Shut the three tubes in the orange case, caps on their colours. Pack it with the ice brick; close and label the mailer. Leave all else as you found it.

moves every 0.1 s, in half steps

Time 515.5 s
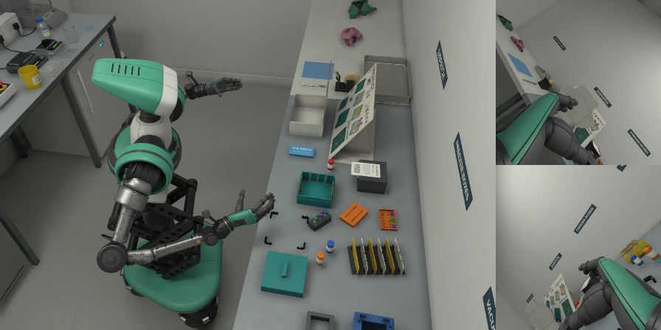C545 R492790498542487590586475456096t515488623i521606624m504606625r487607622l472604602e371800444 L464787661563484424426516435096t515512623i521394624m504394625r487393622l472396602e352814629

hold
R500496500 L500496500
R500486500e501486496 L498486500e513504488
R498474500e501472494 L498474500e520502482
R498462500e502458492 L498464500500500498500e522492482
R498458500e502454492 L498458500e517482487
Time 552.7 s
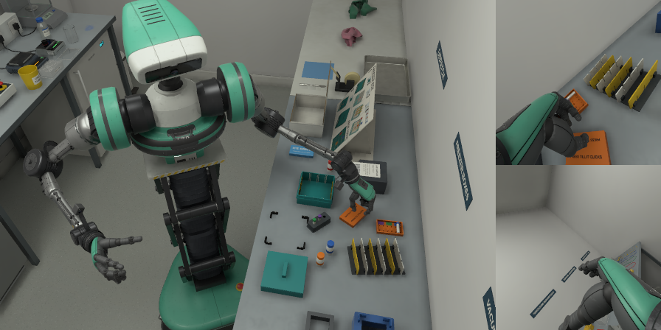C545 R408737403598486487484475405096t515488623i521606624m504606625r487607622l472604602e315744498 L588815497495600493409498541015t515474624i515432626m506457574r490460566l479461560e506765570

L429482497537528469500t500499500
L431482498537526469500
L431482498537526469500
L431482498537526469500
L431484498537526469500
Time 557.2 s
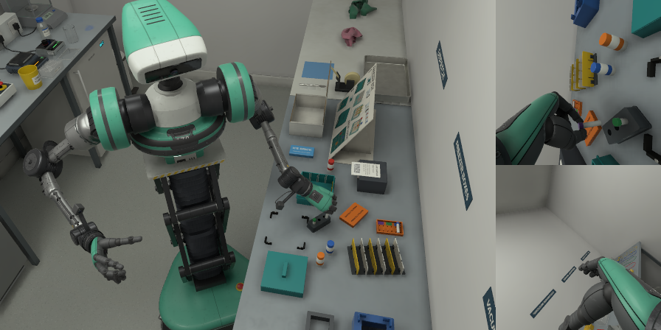C545 R408737403598486487484475405096t515488623i521606624m504606625r487607622l472604602e315744498 L560811497544582536432504573001t515465625i516442626m507456570r490460562l479460556e498762579

L575496502462474533500
L575498504460474532500
L573500503460472532500
L573504503460472532500
L573508503463474531500
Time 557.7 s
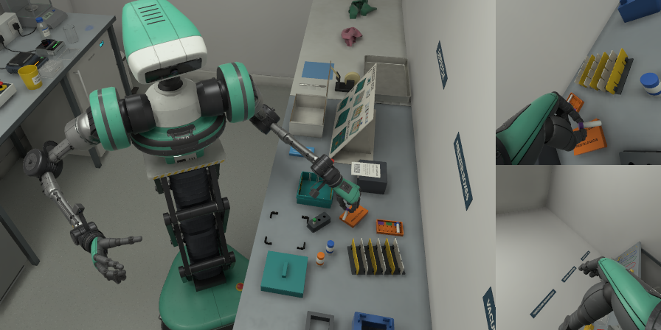C545 R408737403598486487484475405096t515488623i521606624m504606625r487607622l472604602e315744498 L578812497511599512415503553001t515465624i516442626m507456568r490459561l479459555e503764574

L573514505463474531500
L573516505463472531500
L573520505460472532500
L573522505460472532500
L572526507461472530500
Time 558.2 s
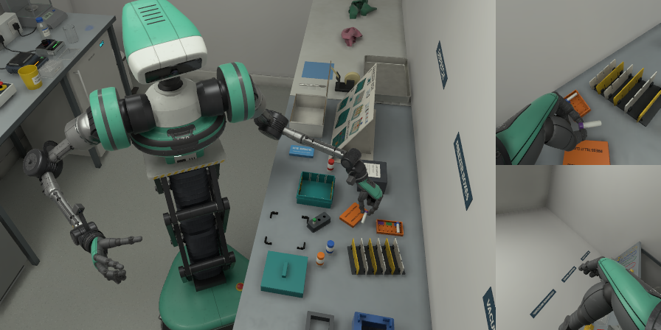C545 R408737403598487487484475405096t515488623i521606624m504606625r487607622l472604602e315744498 L595816496484596478406491532001t515465624i516442626m507456568r490459561l479459555e512765565

L572528507463472531500
L572530507463474531500
L566528506465474529500
L542520505477482520500
hold
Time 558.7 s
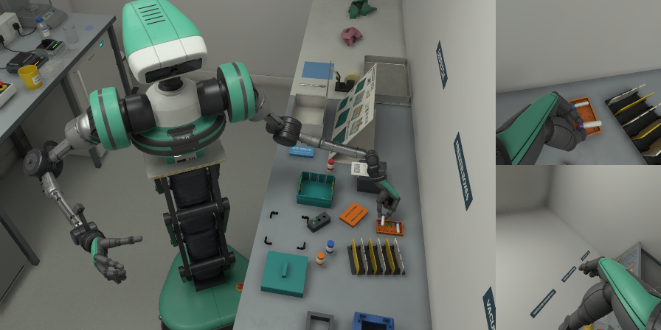C545 R408737403598487487484475405096t515488623i521606624m504606625r487607622l472604602e315744498 L610822496470579447405475517001t515465624i516442626m507456568r490459561l479459555e524763552

hold
hold
hold
hold
hold
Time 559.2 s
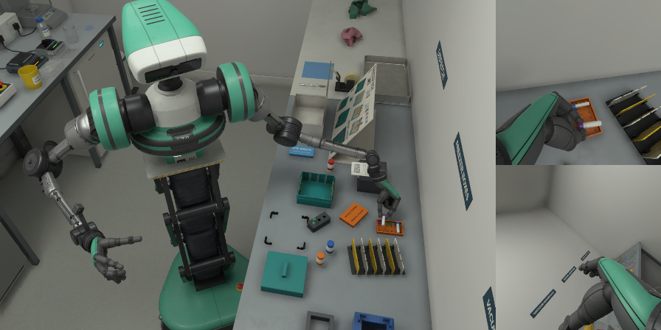C545 R408737403598486487484475405096t515488623i521606624m504606625r487607622l472604602e315744498 L611822497469579446405474516001t515465624i516442626m507456568r490459561l479459555e524763552

L500502500
hold
hold
hold
L498512498513492499500
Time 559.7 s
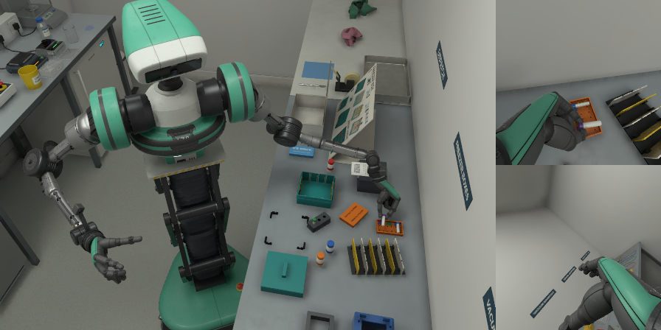C545 R408737403598486487484475405096t515488623i521606624m504606625r487607622l472604602e315744498 L611823497470579446405474516001t515465624i516442626m507456568r490459561l479459555e524763552

L497524497528484496500
L495530495534480493500
L495526495532482495500
L497516495521488496500
hold
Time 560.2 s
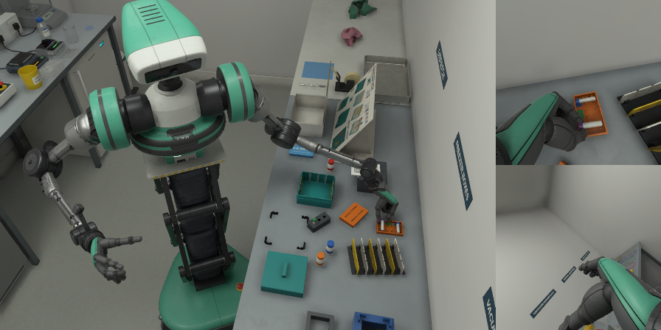C545 R408737403598486487484475405096t515488623i521606624m504606625r487607622l472604602e315744498 L610828496479590462403477497001t515465624i516442626m507456568r490459561l479459555e522764551

hold
hold
Lt501496499i500503499
Lt500499500i500501500
Lt500501500i500499500
Li500498500
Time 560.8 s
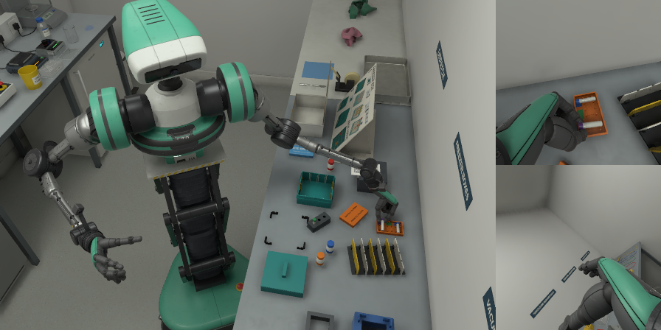C545 R408737403598486487484475405096t515488623i521606624m504606625r487607622l472604602e315744498 L610828496480591463403477497002t515466624i516441626m507456568r490459561l479459555e522764551

Lt500502500i500498500
Lt500502500i500497500
L498506502t500503500
Li499497500
hold
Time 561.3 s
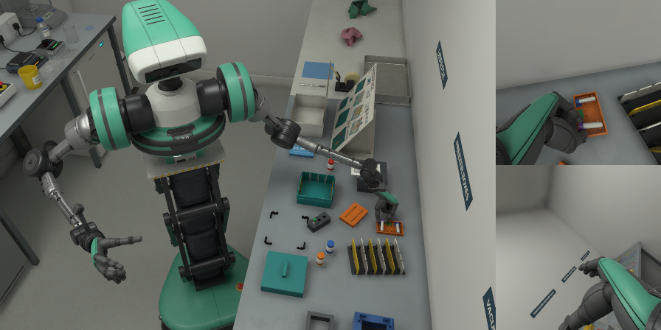C545 R408737403598486487484475405096t515488623i521606624m504606625r487607622l472604602e315744498 L610829496480591463403477497005t515468624i516440625m507456568r490459561l479459555e522764551

Lt500502500i499497500
L500500502
L499480504i499496501
L495456505502502498500t500499500
L471444500515514489500i500499500m500500502r500500501l500500501
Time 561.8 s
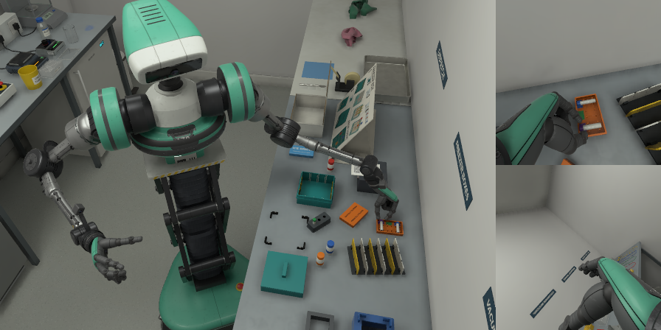C545 R408737403598487487484475405096t515488623i521606624m504606625r487607622l472604602e315744498 L610823497481592465402478497008t515469624i515436626m507456568r490459561l478459555e521764553

L442452496527526481500i500501499m500501503r500500502l500500502
L421464489534532477500i500502499m500501504r500501503e466500556
L417472488536534475500m500501503r500501503l500500502
L415478488538538475500i500501500m500500502r500500502
L415482488538538475500m500500502r500500502
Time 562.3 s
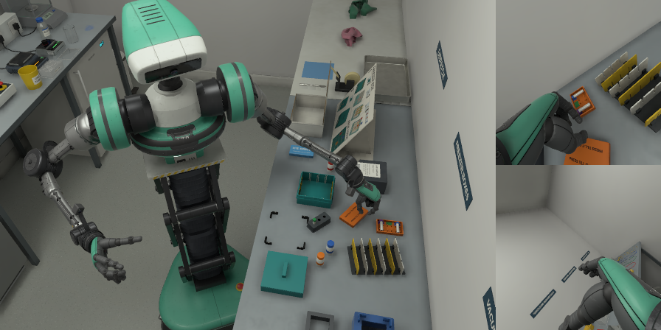C545 R408737403598486487484475405096t515488623i521606624m504606625r487607622l472604602e315744498 L593816496494600494402495519006t515468624i515438625m507457573r490460565l478460558e513764566

L415482488536536473500l501501502
L414482490536536473500
L412482489538536475500l500501501
L414482490538536475500e500482529
L414482492538536473500e505480526
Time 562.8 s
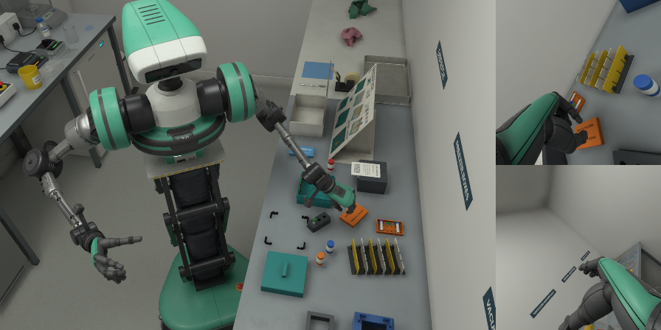C545 R408737403598486487484475405096t515488623i521606624m504606625r487607622l472604602e315744498 L570810495524593526415507552006t515468624i516438625m507457574r490460566l478461560e509761574

L414484492538536473500e508482520
L414484492538536475500e510488512
L414484492538536475500e513490505
L413486494538536473500e515494499
L421486495536534475500e515496495
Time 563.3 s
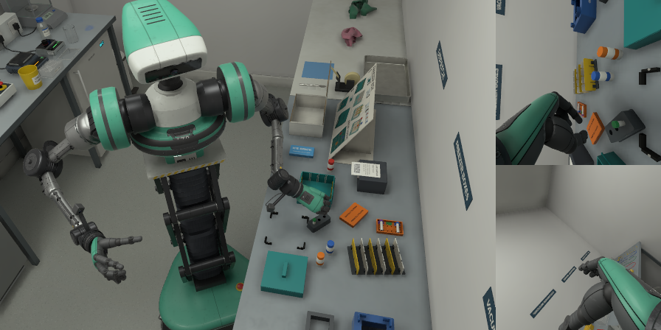C545 R408737403598486487484475405096t515488623i521606624m504606625r487607622l472604602e315744498 L549805493555572541438503578006t515468624i516438625m507457574r490460566l478461560e512758577

L449492497522522484500
hold
L498500500502500500500
hold
hold
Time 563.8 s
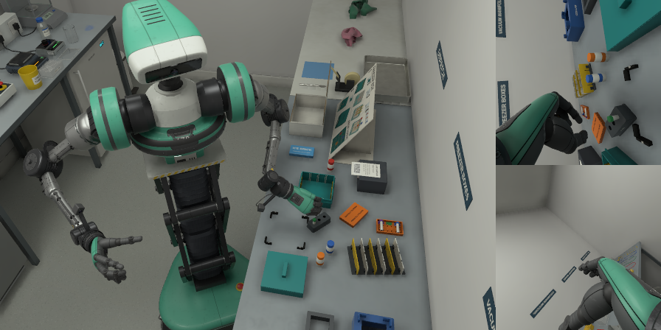C545 R408737403598486487484475405096t515488623i521606624m504606625r487607622l472604602e315744498 L545804493561567543443500582006t515468624i516438625m507457574r490460566l478461560e513758576

L500540500t500504500i500496500
L498578500
L498590500
L500574500
L500544500
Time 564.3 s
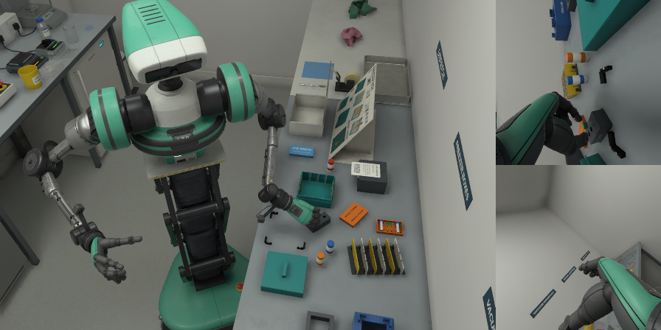C545 R408737403598487487484475405096t515488623i521606624m504606625r487607622l472604602e315744498 L545821493561567543443500582011t515472624i516435625m507457574r490460566l478461560e509761574

hold
L500500500
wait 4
L500498500
hold
hold
hold
L502500498t500496500i500504500
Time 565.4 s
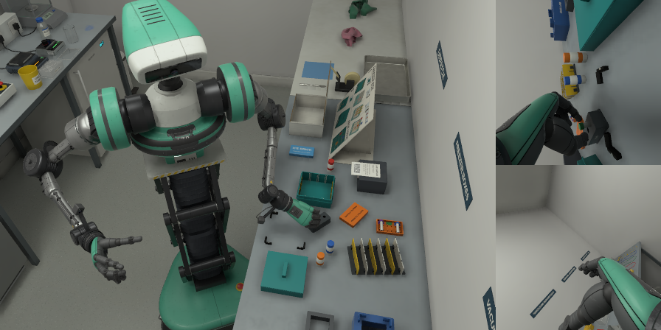C545 R408737403598486487484475405096t515488623i521606624m504606625r487607622l472604602e315744498 L545821493561567543443500582011t515472624i516435625m507457574r490460566l478461560e509762574

hold
Li500504500
Lt500497500i500505500
hold
Lt500497500i501505500
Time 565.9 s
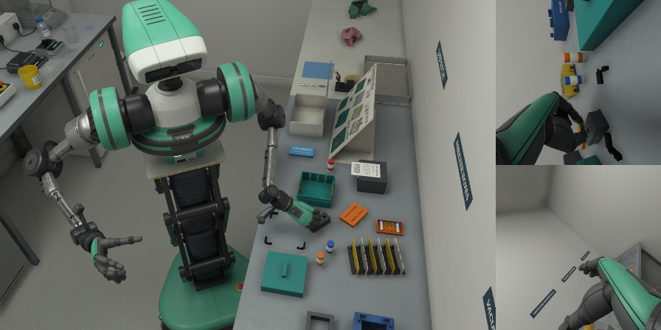C545 R408737403598486487484475405096t515488623i521606624m504606625r487607622l472604602e315744498 L545821493561567543443500582004t515467624i516441626m507457574r490460566l478461560e509762573

Lt500499500
L500496500t500497499i501504498m500500499r500500499l501500499
L500476500m500500497r500500498l501500498
L504456501498500502500t500495499i500504499r500500497l501500497e514486509
L518448502491496506500m500500497r500500497e519480516
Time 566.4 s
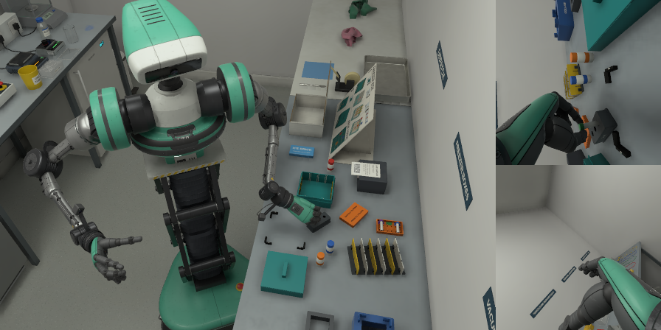C545 R408737403598486487484475405096t515488623i521606624m504606625r487607622l472604602e315744498 L545816493560568542443500582002t515467624i516442625m507457572r490460564l479461557e510760574

L538456502481492512500m500500497l500500498
L563476503472486518500t501496499i501505499r500499498l500499498
L581496505464482523500
L589506507460478526500
L589508507457478528500e503484517
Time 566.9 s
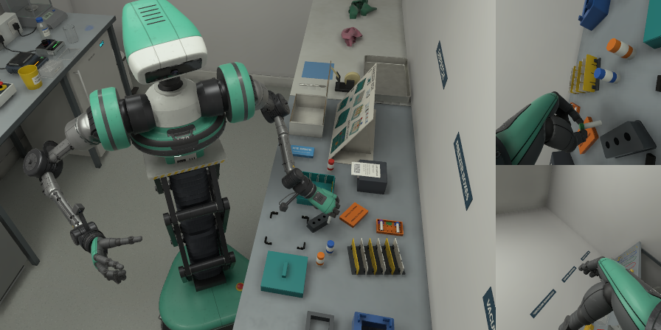C545 R408737403598486487484475405096t515488623i521606624m504606625r487607622l472604602e315744498 L560813494543585530432509573002t515466624i516443626m507457569r491459561l479460555e513755580

L589506507457480528500e504486511
L589508507458480526500e507488508
L589508507458480526500
L588510509458480526500
L588508509458478526500
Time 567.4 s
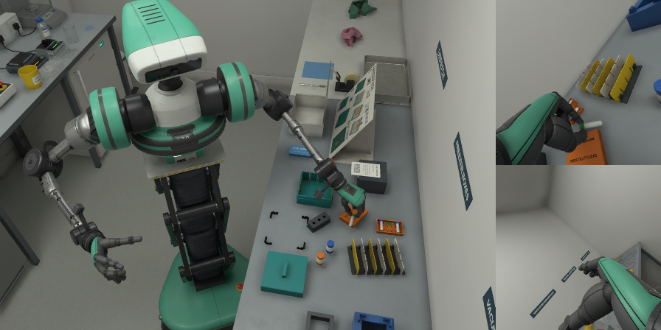C545 R408737403598487487484475405096t515488623i521606624m504606625r487607622l472604602e315744498 L584817494515599498416514553002t515466624i516443626m507457569r491459561l479460555e515753581

L586510508458478526500
L587510506457480528500
L586512508457480528500e553474483
L584510508458480526500e559466480
L578514507460480524500e563460473
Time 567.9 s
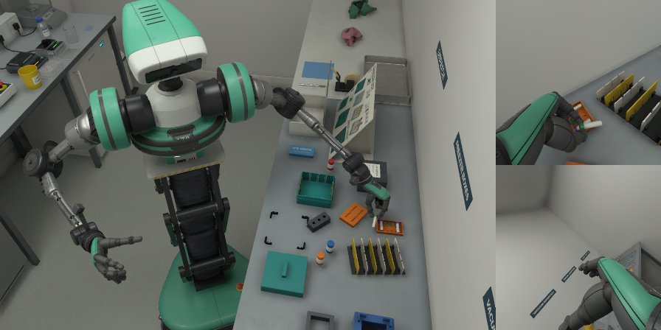C545 R408737403598487487484475405096t515488623i521606624m504606625r487607622l472604602e315744498 L605820495495593463406508532002t515466624i516443626m507457569r491459561l479460555e526747577

L574510508465482521500e555468465
L571508511469482520500e532498456
L561508511472484518500e507530448
L534506503481490512500
L511502498491496504500
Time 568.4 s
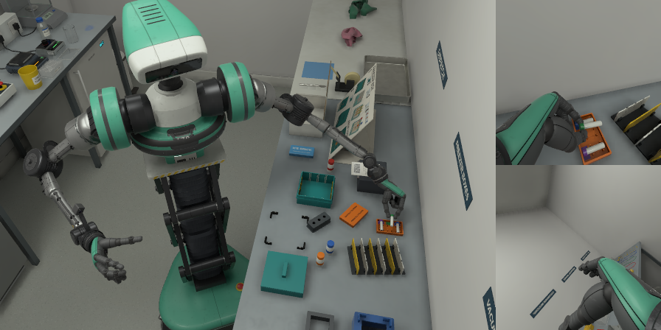C545 R408737403598487487484475405096t515488623i521606624m504606625r487607622l472604602e315744498 L618821495488581443402500520002t515466624i516443626m507457569r491459561l479460555e533748566

hold
hold
hold
L500500500
L500502500
L500516502502496498500
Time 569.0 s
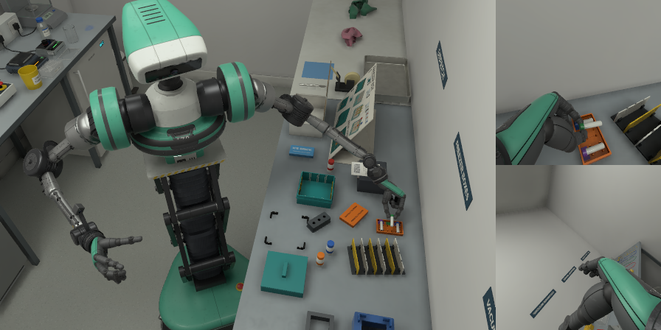C545 R408737403598486487484475405096t515488623i521606624m504606625r487607622l472604602e315744498 L618821495488581442402500520002t515466624i516443626m507457569r491459561l479460555e533748565

L498530502504492499500
L497538503504490499500
L499536504504490499500
L500524502
hold
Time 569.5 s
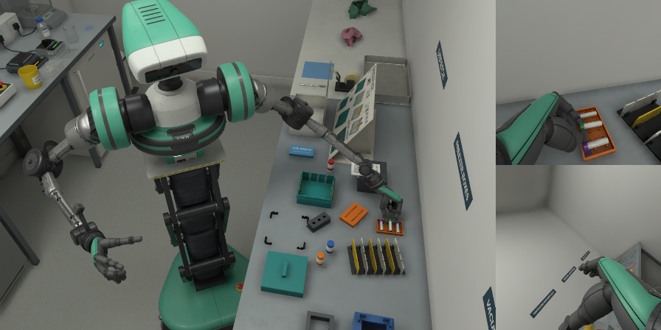C545 R408737403598487487484475405096t515488623i521606624m504606625r487607622l472604602e315744498 L618829496493583444401500513002t515466624i516443626m507457569r491459561l479460555e533750563

hold
hold
Lt501497499i500503499m500500499
L500500500t500499500i500501500m500500499
Lt500501500i500499500m500500501
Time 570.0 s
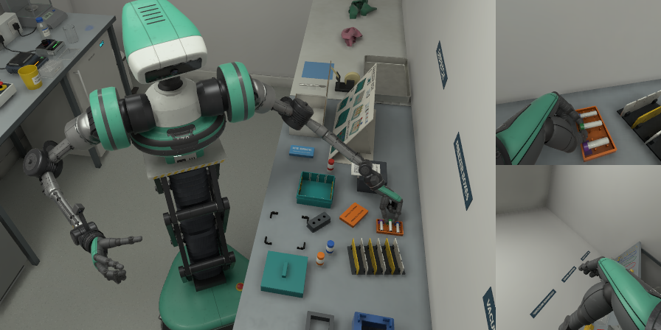C545 R408737403598486487484475405096t515488623i521606624m504606625r487607622l472604602e315744498 L618829496493583444401501513003t516467624i516442626m507457568r491459561l479460555e533750563

Lt500501500i500499500m500500501
Lt500502500i500498500
hold
hold
Lt500499500i500497500m500500502r500500502l500500502
